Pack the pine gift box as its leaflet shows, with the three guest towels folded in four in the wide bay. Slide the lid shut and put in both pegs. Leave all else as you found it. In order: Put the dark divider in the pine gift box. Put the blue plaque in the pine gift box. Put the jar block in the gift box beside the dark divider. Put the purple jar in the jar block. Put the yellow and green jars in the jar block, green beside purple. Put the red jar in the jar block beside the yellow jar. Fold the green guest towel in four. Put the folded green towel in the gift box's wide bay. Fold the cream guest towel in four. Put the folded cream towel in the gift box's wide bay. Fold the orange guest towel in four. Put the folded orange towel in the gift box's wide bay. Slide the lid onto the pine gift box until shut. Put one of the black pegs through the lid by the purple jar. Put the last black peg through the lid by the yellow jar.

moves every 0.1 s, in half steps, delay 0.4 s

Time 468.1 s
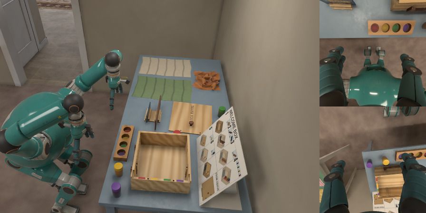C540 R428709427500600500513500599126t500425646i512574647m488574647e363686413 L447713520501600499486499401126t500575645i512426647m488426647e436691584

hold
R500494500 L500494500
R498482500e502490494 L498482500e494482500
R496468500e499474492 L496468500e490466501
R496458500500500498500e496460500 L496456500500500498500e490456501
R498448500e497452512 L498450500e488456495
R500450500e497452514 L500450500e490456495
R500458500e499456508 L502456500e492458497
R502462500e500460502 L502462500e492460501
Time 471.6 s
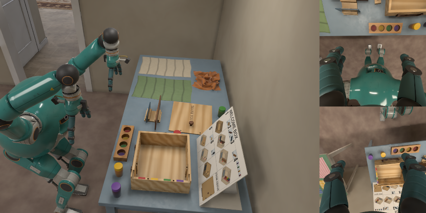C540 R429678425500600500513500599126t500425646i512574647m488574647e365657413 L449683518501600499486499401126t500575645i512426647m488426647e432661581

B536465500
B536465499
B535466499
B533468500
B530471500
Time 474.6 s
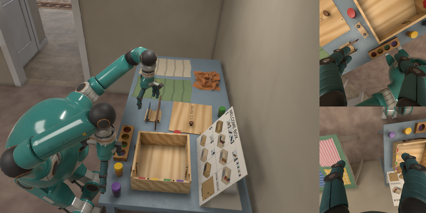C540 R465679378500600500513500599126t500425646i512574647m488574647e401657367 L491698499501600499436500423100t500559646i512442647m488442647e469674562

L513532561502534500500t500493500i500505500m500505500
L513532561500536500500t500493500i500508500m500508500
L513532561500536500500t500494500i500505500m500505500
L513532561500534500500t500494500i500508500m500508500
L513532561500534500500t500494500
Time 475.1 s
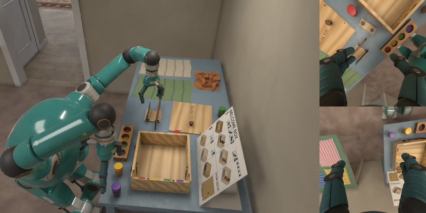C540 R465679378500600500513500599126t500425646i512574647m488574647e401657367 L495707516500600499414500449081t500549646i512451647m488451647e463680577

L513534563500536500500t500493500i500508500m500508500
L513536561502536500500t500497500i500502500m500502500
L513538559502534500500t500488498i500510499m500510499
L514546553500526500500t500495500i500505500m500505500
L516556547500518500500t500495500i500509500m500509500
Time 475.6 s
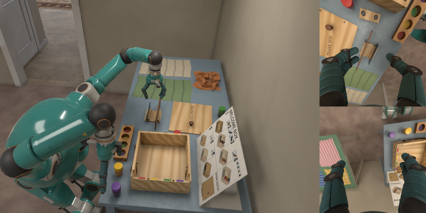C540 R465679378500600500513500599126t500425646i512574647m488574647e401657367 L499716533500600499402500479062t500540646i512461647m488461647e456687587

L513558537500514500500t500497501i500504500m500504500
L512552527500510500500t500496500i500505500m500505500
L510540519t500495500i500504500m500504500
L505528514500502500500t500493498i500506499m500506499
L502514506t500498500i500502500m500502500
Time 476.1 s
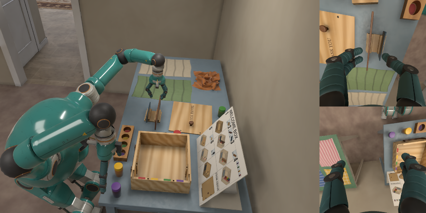C540 R465679378500600500513500599126t500425646i512574647m488574647e401657367 L503729548500600500400500507044t500530645i512470646m488470646e449693595

Lt500493498i500506499m500506499
Lt500502501i500500501m500500501
Lt500502501
L500502500t500502501i500499500m500499500
L500512498500502500500t500501501
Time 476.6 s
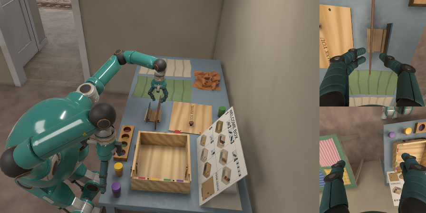C540 R465679378500600500513500599126t500425646i512574647m488574647e401657367 L505738553500600500401500512030t500523644i512476646m488476646e447695597

L502524496500502498500t500498500i500502500m500502500
L502536494t500496499i500503499m500503499
L501544492t500497500i500502500m500502500
L502548494t500494498i500503499m500503499e498502502
L502548498498502500500t500500501i500501501m500501501e496500502
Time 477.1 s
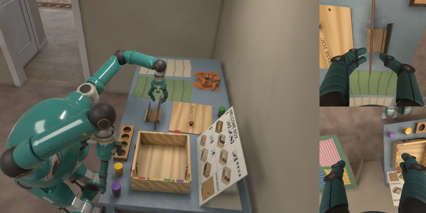C540 R465679378500600500513500599126t500425646i512574647m488574647e401657367 L505739553500600500401500512030t500524645i512477646m488477646e447695597

L500538500t500497499i500502500m500502500
L498528500t500502501i500498501m500498501
L500516500i500499500m500499500
Li500499500m500499500
hold
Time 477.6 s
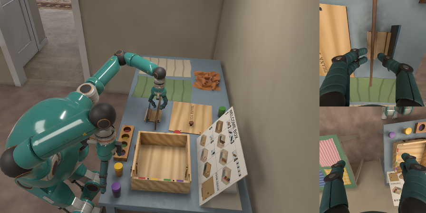C540 R465679378500600500513500599126t500425646i512574647m488574647e401657367 L506751551500600500401501513022t500519644i512480646m488480646e447696598

Lt500496500i500504500m500504500
hold
Lt500495500i500504500m500504500
Lt500496500i500505500m500505500
Lt500496500
Lt500496500i500504500m500504500
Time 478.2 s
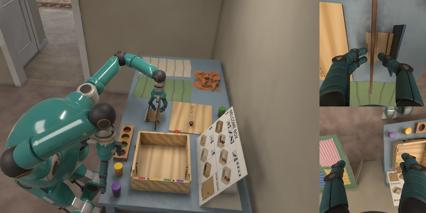C540 R465679378500600500513500599126t500425646i512574647m488574647e401657367 L506755551501600499401501513023t500520645i512480646m488480646e447697598

Lt500496500i500505500m500505500
Lt500496500i500505500m500505500
Lt500496500i500505500m500505500
Lt500501500i500501500m500505500
Lt500488494i500509496m500509496
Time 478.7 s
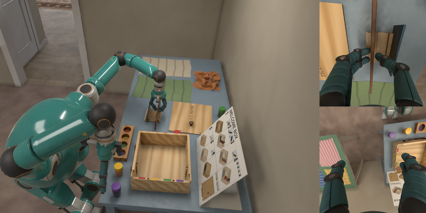C540 R465679378500600500513500599126t500425646i512574647m488574647e401657367 L506755551501600499401501513010t500513645i512486646m488486646e447697598

Lt500476486i500518491m500517491
Lt500467478i500525486m500524486
Lt500469480i500524487
hold
hold
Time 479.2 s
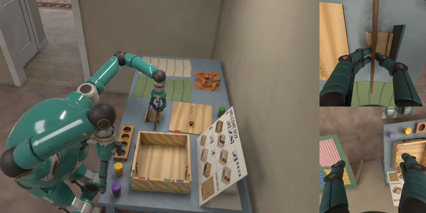C540 R465679378500600500513500599126t500425646i512574647m488574647e401657367 L506755551501600499401501513004t500512646i512490647m488491647e447697598

L500486500m500524486
L500474500
L500464500
L500458498
L502456496
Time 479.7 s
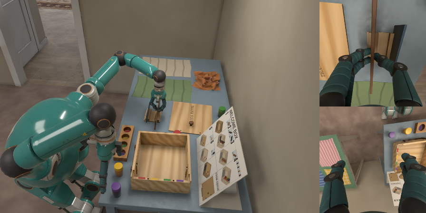C540 R465679378500600500513500599126t500425646i512574647m488574647e401657367 L506755551501600499401501513000t500509644i512491646m488491646e447697598

L501458492500498500500
L503452484502490500500
L502444474502482500500
L503438464500478500500
L505432457500474500500
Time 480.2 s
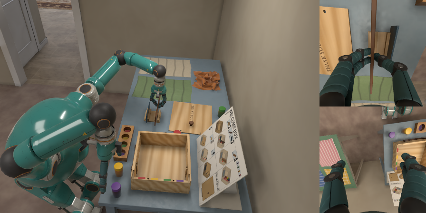C540 R465679378500600500513500599126t500425646i512574647m488574647e401657367 L506745551501600499401501513000t500509644i512491646m488491646e447696597

L504438452500472500500
L504452446500472500500e533474463
L503470440500472500500
L503486436500470500500
L504496431500470500500
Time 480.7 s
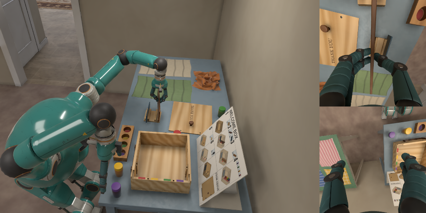C540 R465679378500600500513500599126t500425646i512574647m488574647e401657367 L506730543501600500400501496000t500509644i512491646m488491646e453692592

L504498431500470500500
L504498431500470500500
L504498431500470500500
L504498429500470500500
L502500430500470498500e526486452
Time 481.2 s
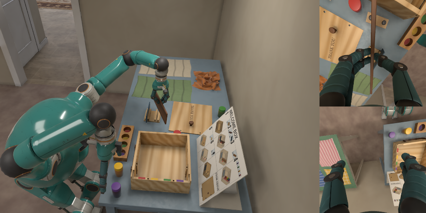C540 R465679378500600500513500599126t500425646i512574647m488574647e401657367 L507722526501600500405501469000t500509644i512491646m488491646e463688582

L502500432500470498500e522482450
L502498432498470500500
L504498431498470500500t500471482i500525486
L504498431500470500500
L504500431500470500500
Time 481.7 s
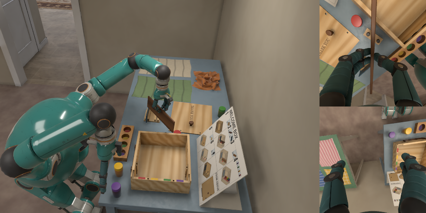C540 R465679378500600500513500599126t500425646i512574647m488574647e401657367 L508722507501600500418501443000t500509644i512491646m488491646e471685569

L504500429500470498500
L504498431500470498500
L502498432500468500500e509486437
L502498432500468500500e505486435
L504498431500470498500e505490433
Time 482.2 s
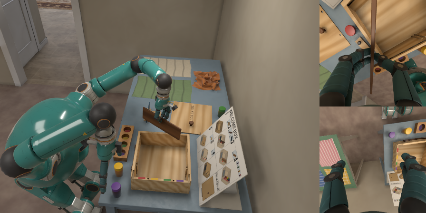C540 R465679378500600500513500599126t500425646i512574647m488574647e401657367 L509722488500600500437500422000t500509644i512491646m488491646e477682553

L504500429500470498500e502494432
L504498431498470500500
L503500434498472500500
L503500438500474498500
L502504446500478498500
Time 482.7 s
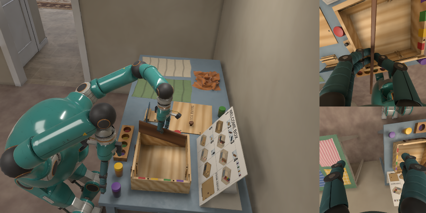C540 R465679378500600500513500599126t500425646i512574647m488574647e401657367 L510721469501600501463501407000t500509644i512491646m488491646e480679535

L500510456500484500500
L497518464500490500500
L495524468500494500500
L496522474498496498500
L498518478498498498500
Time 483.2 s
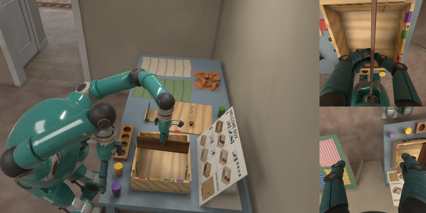C540 R465679378500600500513500599126t500425646i512574647m488574647e401657367 L511722452501600500487500401000t500509644i512491646m488491646e479679518

L499508488500498500500
hold
hold
hold
hold
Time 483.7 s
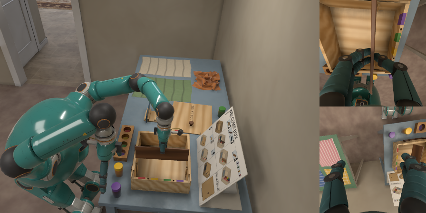C540 R465679378500600500513500599126t500425646i512574647m488574647e401657367 L510727443501600500494500400000t500509644i512491646m488491646e479682511

L502504500
L504508500502502500500t500472482m500525485
L504510500502504500500
L502508500502502500500
hold
hold
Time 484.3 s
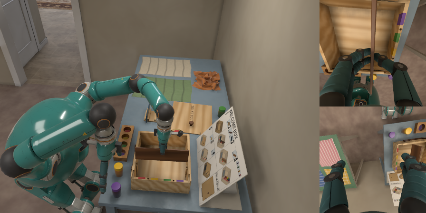C540 R465679378500600500513500599126t500425646i512574647m488574647e401657367 L510727443501600500494500400000t500509644i512491646m488491646e479682510

hold
L502502498502502500500
L502506498
L500510500
L500514500
L500518500
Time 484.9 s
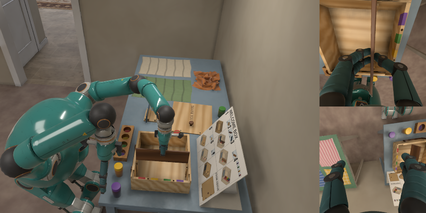C540 R465679378500600500513500599126t500425646i512574647m488574647e401657367 L511729443501600501493501400000t500509644i512491646m488492646e479683509

L498520500
L500518500
L500518500
L500518500
L500518500
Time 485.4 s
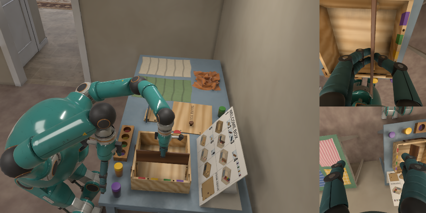C540 R465679378500600500513500599126t500425646i512574647m488574647e401657367 L511732443501600502492502400000t500509644i512491646m488492646e480685509

L500516500
L500514500
L500510500
hold
hold
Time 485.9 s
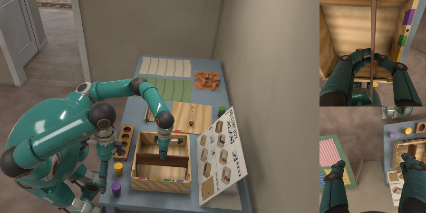C540 R465679378500600500513500599126t500425646i512574647m488574647e401657367 L511738443501600502492502400000t500509644i512491646m488492646e481687510

hold
L498510500
L498522500
L500532500
L500536500
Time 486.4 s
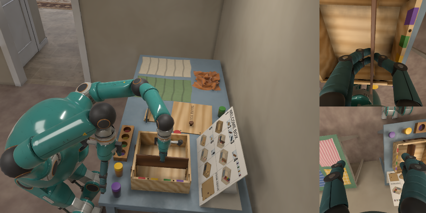C540 R465679378500600500513500599126t500425646i512574647m488574647e401657367 L511740443501600502492502400000t500509644i512491646m488492646e481688510

L500538500
L500536500e502508504
L498532500
L498524500
L500514500
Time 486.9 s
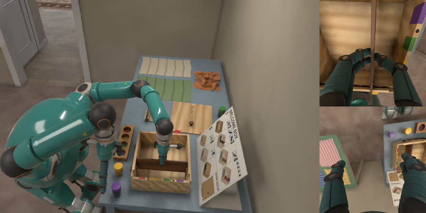C540 R465679378500600500513500599126t500425646i512574647m488574647e401657367 L511747443501600502492502400000t500509644i512491646m488492646e483691511

hold
hold
hold
hold
Lt500478488i500520490m500520490
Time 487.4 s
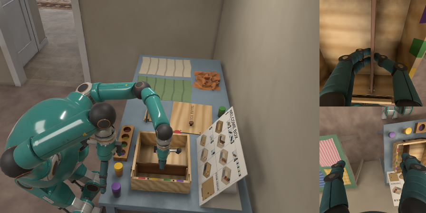C540 R465679378500600500513500599126t500425646i512574647m488574647e401657367 L511754443501600502492502400000t500509644i512491646m488492646e484693511

Lt500492497i500507497m500507497
Lt500501500i500499500m500499500
L500502500t500502500i500498500m500498500
Lt500503500i500497500m500497500
L500500500t500503499i500496499m500496499
Lt500510500i500491500m500490500
hold
Lt500507501
hold
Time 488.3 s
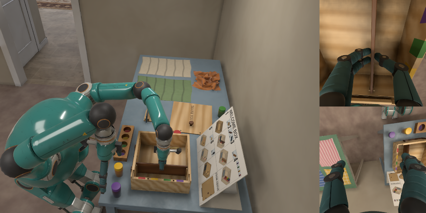C540 R465679378500600500513500599126t500425646i512574647m488574647e401657367 L511754443501600502492502400006t500512645i512489646m488489646e484693511

L500498500
L500486500i500499500
L500472500
L500456500
L500444500
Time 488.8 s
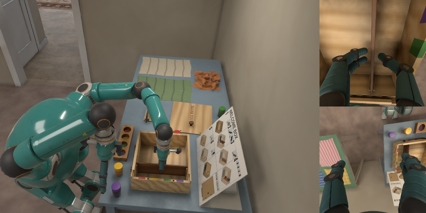C540 R465679378500600500513500599126t500425646i512574647m488574647e401657367 L511754443501600502492502400025t500521645i512480646m488480646e484693511

L500438502
L500440506
L499448512500504500500
L496460522500510500500
L493472541500520500500
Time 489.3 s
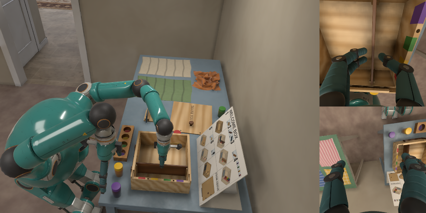C540 R465679378500600500513500599126t500425646i512574647m488574647e401657367 L511745443501600502492502400026t500522645i512479646m488479646e482689511

L490482555500528500500
L487490567500534500500
L486496575500536502500
L486498577500536502500
L486498577500536502500e495498581
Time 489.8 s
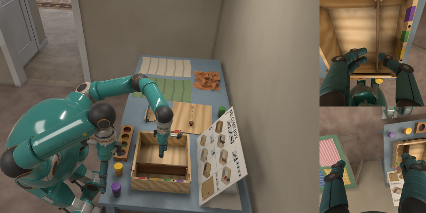C540 R465679378500600500513500599126t500425646i512574647m488574647e401657367 L510732448502600502484502401026t500522645i512479646m488479646e481683516

L486498577500536502500e490498577
L486498577500534502500
L488498575500534502500
L488496575500536502500
L486496577500536502500
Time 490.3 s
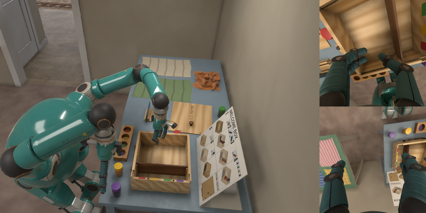C540 R465679378500600500513500599126t500425646i512574647m488574647e401657367 L506731468502600501452502412026t500522645i512479646m488479646e481683538

L486498577500536500500
L486498577500536500500e469506567
L486498575502536502500e465504565
L486498575500536502500
L488498575500534502500
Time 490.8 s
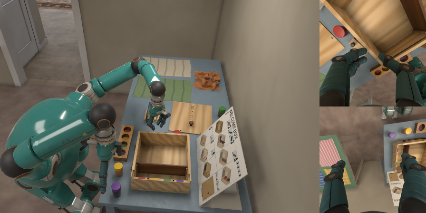C540 R465679378500600500513500599126t500425646i512574647m488574647e401657367 L503730489502600500426501433026t500522645i512479646m488479646e477685558

L488496577500534502500
L486498577500536502500
L486498573500536500500
L486502571500534500500
L489508561500528502500
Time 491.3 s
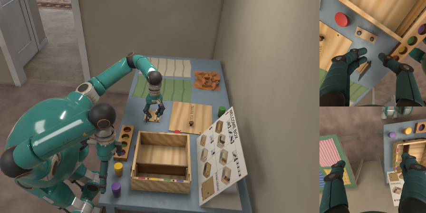C540 R465679378500600500513500599126t500425646i512574647m488574647e401657367 L499730510502600500408501462026t500522645i512479646m488479646e467687577

L490514553502522502500
L492520545502516500500
L491526541500510500500t500499500
L491532541500508500500t500500501
L491536541500508500500t500500501
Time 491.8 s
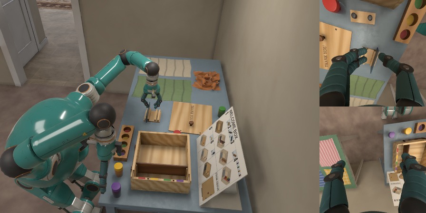C540 R465679378500600500513500599126t500425646i512574647m488574647e401657367 L496730530501600499400501492026t500522645i512479646m488479646e455691591

L491538539500508500500t500501500
L491538539500510500500t500500499i500501500m500501500
L491538539500510500500
L491534537500508500500
L492528531500506500500
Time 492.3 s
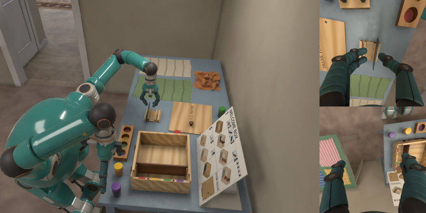C540 R465679378500600500513500599126t500425646i512574647m488574647e401657367 L493738542501600499400501504025t500522646i512479646m488479646e445694598

L494522525500504500500
L497512512
hold
hold
L500508500t500501500
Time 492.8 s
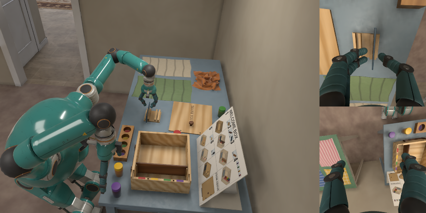C540 R465679378500600500513500599126t500425646i512574647m488574647e401657367 L491747552501600499401501511025t500522645i512480646m488480646e436695603

L500520502t500496499i500503499m500503499
L498530504t500497500i500502500m500502500
L498534504t500495499i500504499m500504499
L498530504t500488496i500510497m500510497
L498522502t500498500i500501500m500502500
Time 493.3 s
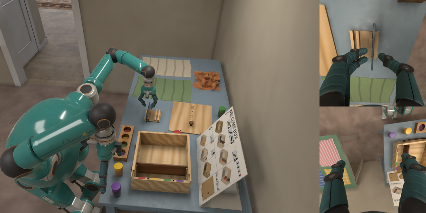C540 R465679378500600500513500599126t500425646i512574647m488574647e401657367 L491750553501600499401501512025t500522645i512480646m488480646e434696603

Lt500492497i500506498m500506498
L500502500t500506503i500496502m500496502
L500500500
Lt500501503i500501502m500501502
Lt500497501
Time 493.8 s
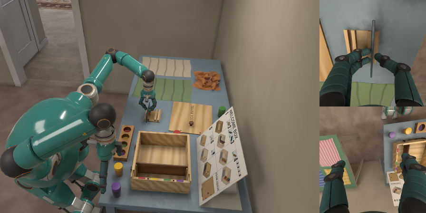C540 R465679378500600500513500599126t500425646i512574647m488574647e401657367 L490758554501600499401501512009t500513643i512487645m488487645e433696604

Lt500495500
Lt500495500i500505500m500505500
Lt500495500i500505500m500505500
Lt500495500i500505500m500505500
Lt500499500i500505500m500503500
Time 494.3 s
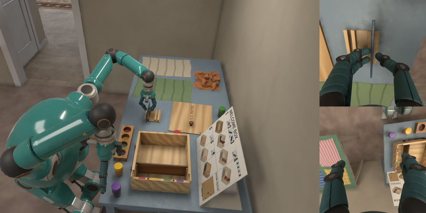C540 R465679378500600500513500599126t500425646i512574647m488574647e401657367 L490758554501600499401501512010t500514646i512487647m488487647e433696604

Lt500488494i500509496m500509496
Lt500476485i500518490m500519490
Lt500467477i500525485m500525485
Lt500469479i500524486
Lm500525486
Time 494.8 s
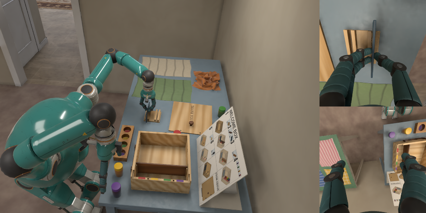C540 R465679378500600500513500599126t500425646i512574647m488574647e401657367 L490758554501600499401501512002t500510646i512491647m488491647e433696604

hold
hold
L500488500
L500474500
L500464500
L500460498
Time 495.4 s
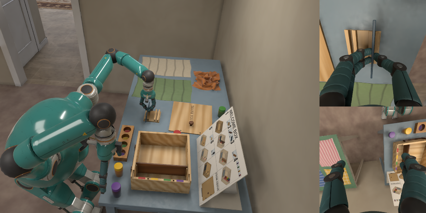C540 R465679378500600500513500599126t500425646i512574647m488574647e401657367 L490758554501600499401501512000t500508644i512492646m488492646e433696604

L499460492
L497464482
L493464464500498502500
L488464449
L485462435500498500500
